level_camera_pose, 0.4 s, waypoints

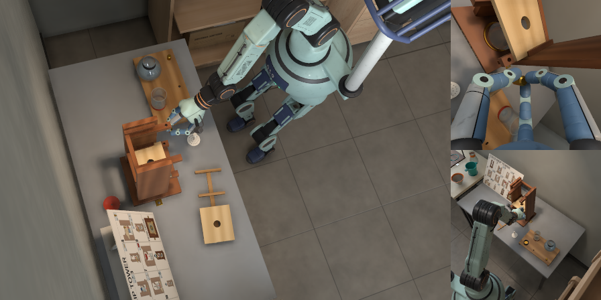R 54 1721 654, -62 69 -37, -75 -40 52, 11, tips 0 -16 146, 7 4 142, -14 7 146. Base. Camera 1945, 13 94 32, 99 -14 0
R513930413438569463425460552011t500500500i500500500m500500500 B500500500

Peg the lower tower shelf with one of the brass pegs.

R511935406437565457424462554000t500506497i500501500m506492496
